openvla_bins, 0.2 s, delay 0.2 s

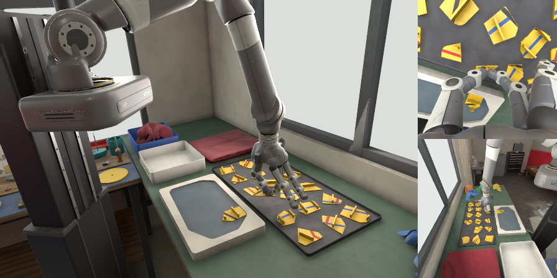R 202 169 882, 9 93 36, 70 20 -68, 0, tips 0 -12 175, 30 110 169, 0 9 178, -30 109 169. Base. Camera 560, -8 -93 -36

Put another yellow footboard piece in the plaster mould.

110 132 112 124 78 109 0 128 128 128 128 128 128 128 128 128 128 129 127 128 128 128
